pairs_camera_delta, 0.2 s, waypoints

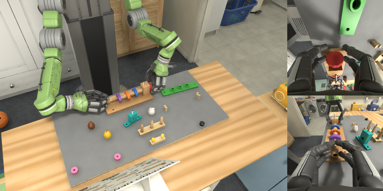R -180 20 1040, 83 -6 55, 44 68 -59, 0, tips 18 -6 146, 18 8 146, -18 16 146, -18 -17 147. L 46 -45 1131, -29 76 58, 40 65 -65, 36, tips 18 26 147, 18 -26 146, -18 -30 147, -18 30 147. Base. Camera 869, 2 -66 -75

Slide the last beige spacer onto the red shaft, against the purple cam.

R: position x=+23 y=-8 z=+7 rotation rx=-0.3 ry=-0.2 rz=+0.2 thumb thumb_x=+0 thumb_y=+1 thumb_z=-2 index index_x=+0 index_y=-3 index_z=-2 middle middle_x=+0 middle_y=-5 middle_z=-1 ring ring_x=+0 ring_y=+5 ring_z=-1 | L: position x=+0 y=+0 z=+0 rotation rx=+0.1 ry=-0.4 rz=+0.4 grip=+1 thumb thumb_x=+0 thumb_y=+0 thumb_z=+0 index index_x=+0 index_y=+0 index_z=+0 middle middle_x=+0 middle_y=+40 middle_z=-17 ring ring_x=+0 ring_y=-40 ring_z=-17 | base forward=+0 left=+0 turn_left=+0.0
